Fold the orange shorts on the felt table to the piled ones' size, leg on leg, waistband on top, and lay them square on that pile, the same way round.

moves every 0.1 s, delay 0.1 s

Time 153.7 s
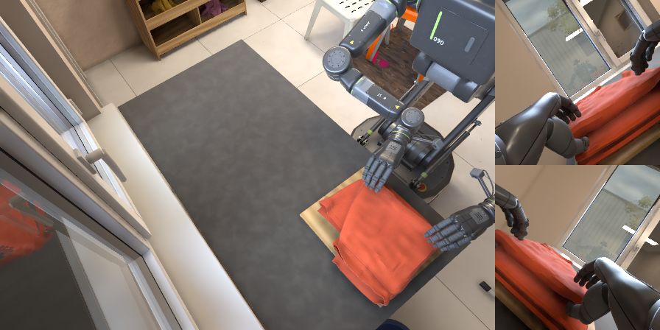C559 R582738362465576446450436442039t515519624i520574625m504574625r487575622l473577609e560709465 L612737322439576478568564536040t515481625i521426625m504425625r487425622l472423609e729720372

hold
R500499501t500502500i501498500m500497500r500497500l500498500 L500499500t500496500i500502500m500503500r500504500l500502500
R499500500t500504500i501496500m500495500r500494500l500496500 Lt500494500i500505500m500505500r500506500l500504500
Rt500504500i500496500m500495500 L499499500m500505500l500504500
R498500500t500504500i500496500m500495500r500494500l500496500 L499500500t500495500i500505500m500505500r500506500l501505500
Rt500504500i500496500m500495500r500494500l500496500 L499500500t500495500i500505500m500505500r500506500l501505500
R498500501i500496500m500495500r500494500l500496500 L499500500t500495500i500505500m500505500r500506500l500505500
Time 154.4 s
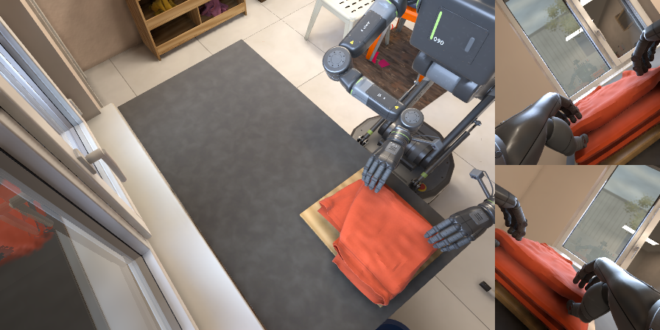C559 R581738362465576446450436442029t515524624i521569625m504568625r487568622l473573609e560709465 L611738322439576478568564536028t515474625i521432625m504431625r487433622l472428609e728720372

Rt500504500i500496500m500495500r500494500l500495500 L499499500t499495500i500505500m500505500r500506500l500505500
R498500500t500504500i500496500m500495500r500494500l500495500 L499499500t499495500i500505500m500505500r500506500l500505500
Rt500504500i500496500m500495500r500494500l500495500 L499499499t500495500i500505500m500505500r500506499l500506500
R498499500t500504500i500496500m500495500r500494500l500495500 L499500499t500494500i500505500m500505500r500506499l500506500
R499499500t500504500i500496500m500494500r500494500l500495500 L499500500t500494500i500505500m500505500r500506500l500506500
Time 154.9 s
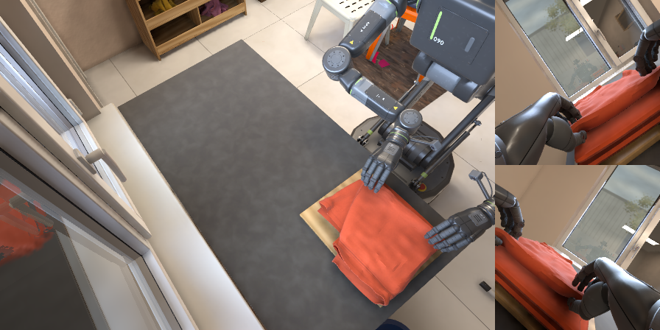C559 R580739362465576446450436442017t515529624i521563625m504560626r487559622l473565609e560709465 L611738321439576478568564536013t515467625i521439625m504439625r487442622l472437609e728720371

R498500500t500504500i500496500m500494500r500494500l500494500 L499500500t500494500i500506500m500505500r500505500l500506500
Rt499505500i500496500m500494499r500494500l500494500 L499500500t500493499i500506500m500505500r500505500l500506500
R498500501t499505500i500495500m500494499r500494499l500494500 L499500499t500491499i500507500m500506500r500506499l500506500
R498500501t499506500i500495500m500493499r501494499l500494500 Lt500496499i500509499m500507500r500506499l500506500
R498500500t500507500i500495500l500494500 L499499500i500511498m500507499r500506499l500506500
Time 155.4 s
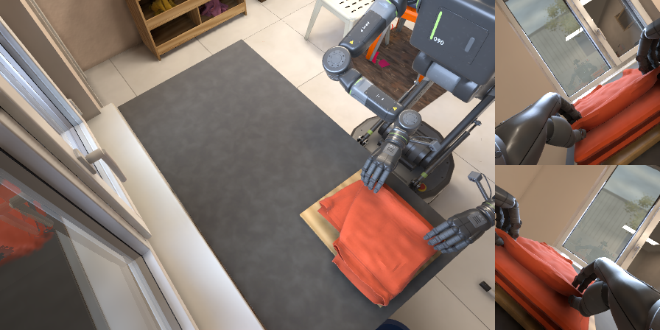C559 R580739361465576446450436442008t515533625i521557626m504554626r487550622l472557610e560709465 L610739320439576478568564536007t515465626i521443627m504444627r487448622l472446610e727720370

Rt500503499i500494500m501493499l500494500 L499500500i500506498m500509498
Ri500493499l500495500 Lt501483495i499509497m500504497
Ri500491498m501496498 Lt502474492i499511496m501505496
Rt500512497i499495498m500496497r500499500 L500499501t503468489i498514495m501506496
Rt500520495i499492497m500494497
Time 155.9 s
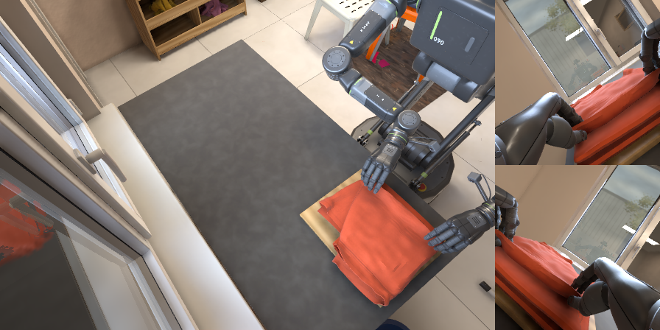C559 R579739361465576446450436442006t516530626i522552626m504551627r488548622l472549610e560709465 L610739320439576478568564536005t515468626i522448626m504448626r487451622l472451610e727720370

Rt501527491i498489495m500492496
Rt502528491i499489495
Rt502528490i499489495m501491495
hold
Rt502528490i498488495m502490495
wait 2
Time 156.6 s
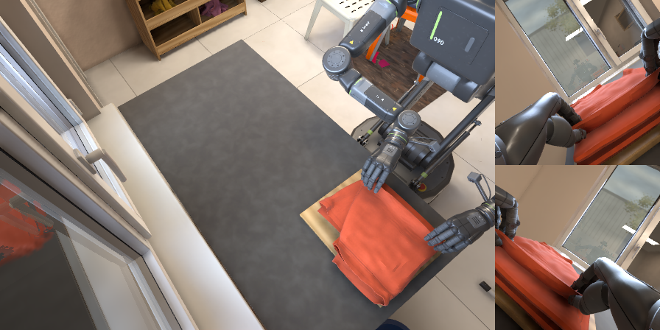C559 R579739361465576446450436442003t515532626i521551626m503550627r487548622l472549610e560709465 L610739320439576478568564536004t514466626i519447626m504447626r486451622l472451610e727720370

hold
hold
R500498502t502527490 L500498501
R500497502500499500500 L501497501
R500496502 L501495501
R501495502 L501494502
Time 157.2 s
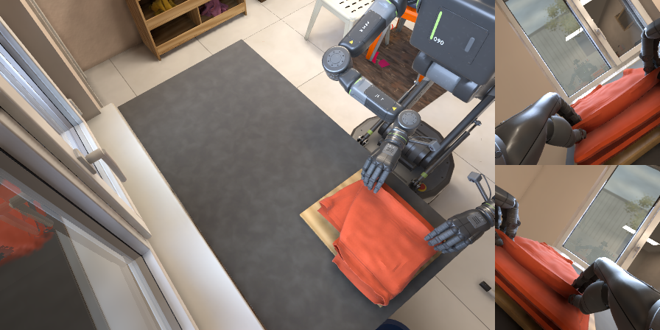C559 R580738361466576445451436441003t516534626i521553626m503551627r487548622l472549610e560709465 L610738320439576478568564536004t514466626i519447626m504448626r486451622l472451610e727720370

R502494503 L501494502
R503494504499500501500 L502495503499499501500
R503494505 L503495503
R504496506498500501500 L503496504499500501500r501502499
R504497507 L503496505499500501500
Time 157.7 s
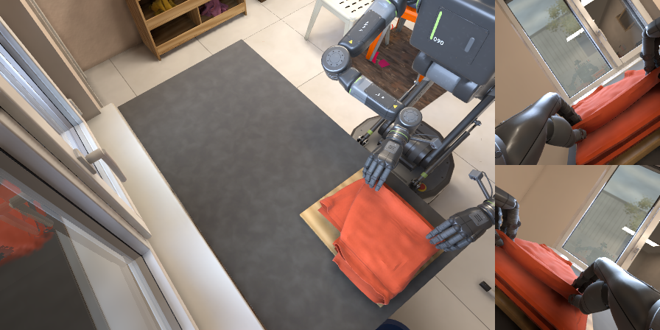C559 R581736362465575444452434442003t516534626i521553627m503551627r487548622l472549610e560709466 L611737321439576477567565536004t514466626i519447626m504447626r486451622l472451610e728720372

R504499507499500501500 L504497506499500502500
R504498508499500501500 L504498506499500502500
R505499508498500501500 L504498506499500502500
R504500507 L503499506
R504500507499500501500e500500500 L503500506499500501500
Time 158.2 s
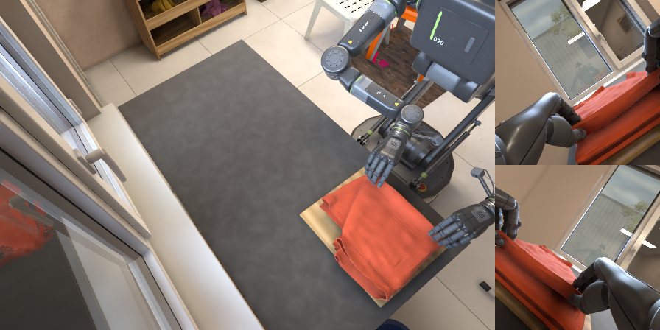C559 R583737365464574443453433443003t516534626i521554627m503551627r487548622l472549610e560711467 L613736323437574476565567535004t514466626i519447626m504447626r487450623l472451610e730721374

R503499506499500501500 L502499505499500501500
R503499505 L502499504
hold
hold
hold
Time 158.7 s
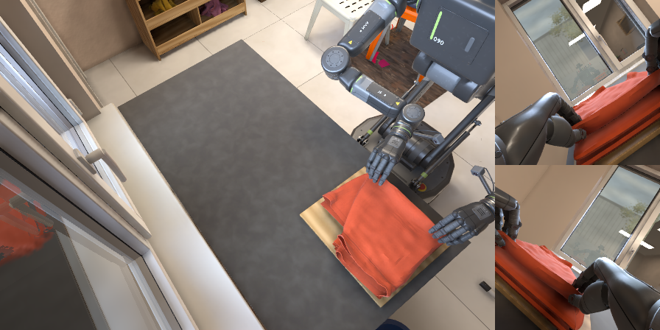C559 R584737366463573442453432444003t516534626i521554627m503551627r487548622l472549610e560710467 L613736325436573476565568534004t514466626i519447626m504447626r487450623l472451610e731722376

hold
Rt502526491i499486495m501491496r500499499l500501500 L501499501t503472490i500514494m501506496r501502499
Rt501515495i499495498m501500498r499506500l499507501 Lt502483494i501505498m500499498r500495500l499495500
Rt500499498i500509499m501512498r499518501l499518501 Lt501501498i502491500m500488499r500489500l498483501
Rt499490499i499516500m501518498r500521501l499521500 L500498501t501511499i502484500m500487499r500481499l500478500
Rt499488499i500518499m501518499r501513499l501514499 Lt500514499i501482499m500485499r501483499l501482499
Rt499489500i500513498m500511500r501508498 Lt500513499i500489498m500491500r501490499l502493499
Rt500496500i500504499m500503500l501504499 Lt500505499i500497498m500496500r501496500l501496499
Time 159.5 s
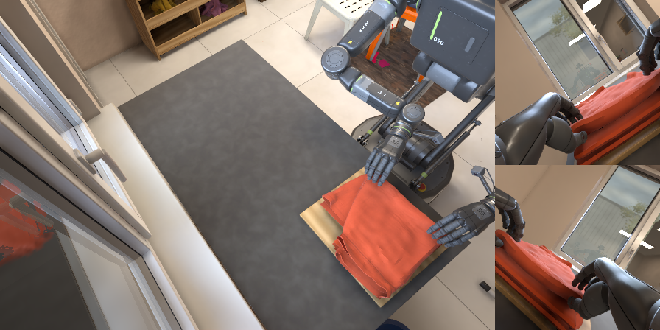C559 R584737366463573442453432444030t515525624i521570626m504570625r487568622l472569610e560710467 L613737324436573476565568534030t515475625i521429626m504431625r487431622l472429609e731722375

Lt500501500i500502499r500499500
Ri500498500 Lt500498500
Rt500501500
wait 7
R501498502 L501498502
R502498504 L503498503
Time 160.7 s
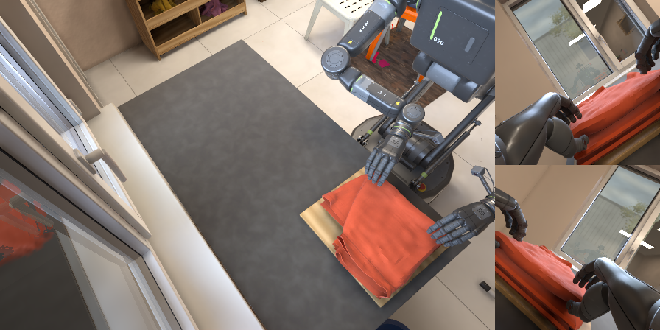C559 R584737366463573442453432444032t515523624i521570625m504571625r487571621l472573609e560710467 L613736325436573476565568534032t515477624i521430625m504429625r488429622l472427609e731722376

R504497505501500499500 L504498505500500499500
R505497506 L505498506501500498500
R507496506501501499500 L506497507
R507497507502501499500 L507498507501500498500
R508497506502500498500 L507498507501500498500
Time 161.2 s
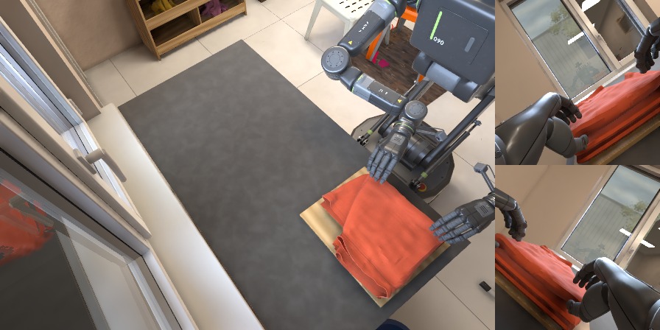C559 R586736369464574444452434443032t515523624i521570625m504571625r487571621l472573609e560711467 L616736327438575477566566535032t515477624i521430625m504429625r488429622l472427609e733721377

R507498506502500498500 L507498507501500498500
R507498507502500498500 L507498507501500498500
R507498507e501498498 L507498506501500498500
R507498506501500499500 L506498506501500498500
R506499505502500499500 L506498505501500498500
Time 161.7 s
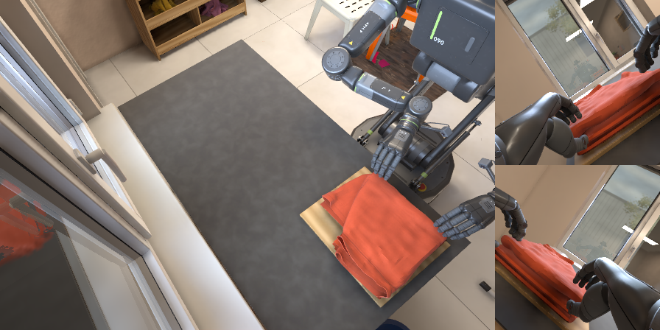C559 R590735371466577446450436441032t515523624i521570625m504571625r487571621l472573609e561711467 L620736329440577478568563536032t515477624i521430625m504429625r488429622l472427609e736719379

R504500505 L504498505501500498500
R503499504501500499500 L503498504
hold
hold
hold
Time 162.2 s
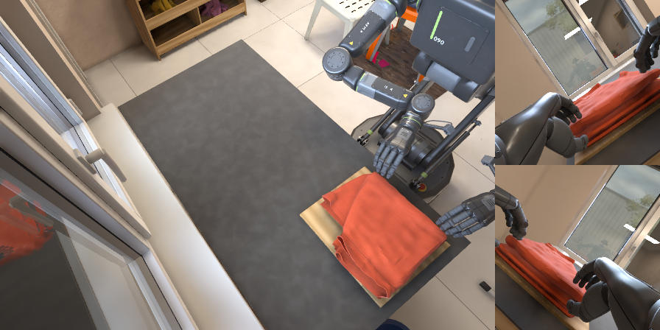C559 R592735373467578447449438440032t515523624i521570625m504571625r487571621l472573609e561711467 L621736331441578479569562537032t515477624i521430625m504429625r488429622l472427609e738718380

R498495501t500496500i500504500m500504500r500504500l500504500 L498496502500500499500t500505500i500495500m500495500r500495500l500495500
R497491502501500499500t500490500i500510500m500510500r500509500l501508500 L497492503500499498500t500511500i500489500m500489500r500489500l500491500
R495486503502500498500t500485500i500515500m500515500r500514500l500515500 L495486504501498497500t500516500i500484500m500484500r500486500l500485500
R493483503503500497500t500486500i500513500m500513500r500513500l501511500 L494483504502498497500r500488500l501490501
R492480502504500497500 L493480503501498496500
R490478500504500497500t500496500e491485498 L491479503502498495500l500499500
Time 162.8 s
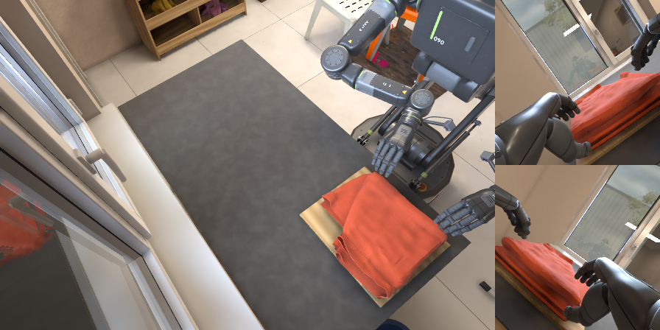C559 R590730373469581450447442438062t515508625i521585625m504586625r487586621l473587609e558708467 L619731332445581479571559539063t515492624i521414625m504414625r487414622l473412609e734721378

R490478498505499497500l500501500e491483497 L488479501502499494500l500498500
R488479495505499496500e492482496 L487480499503501494500
R488480491506498495500l500501500 L486480496503502494500
R488481488506498495500l500501500 L485481495504502494500
R488482486506498496500 L484482493504501493500
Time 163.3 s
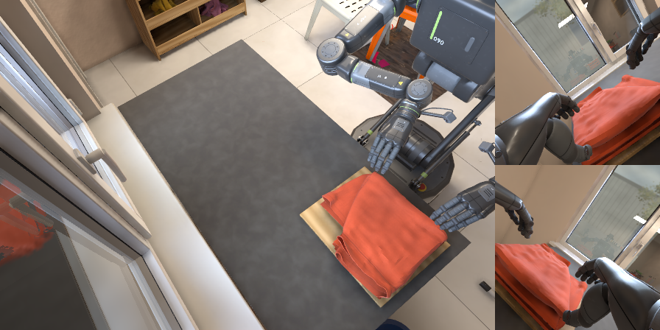C559 R584721371476587457445451432066t515506625i521587625m504587625r487588621l473589609e555700466 L614722331453587482576549541066t515494624i521413625m504413625r487412622l473412609e726716366

R488483485505499496500 L484483492504501493500
R487484485505499495500 L485484490504502494500
R487485484506499495500 L485485489504502494500
R487487483506499495500 L484486488504502494500
R488488482506498496500e503483488 L484487487503503493500
